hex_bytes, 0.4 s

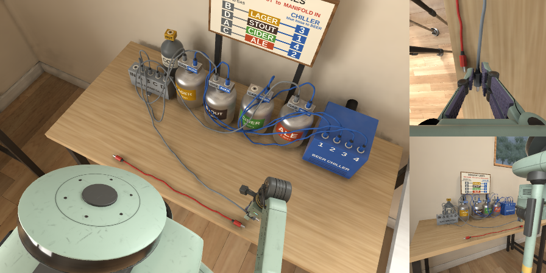R 172 1113 357, -19 98 3, 55 8 83, 15. Base. Camera 1950, 1 85 52, 100 -1 0

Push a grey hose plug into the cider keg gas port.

A4D8FF5089D0D697FBFEE800800800
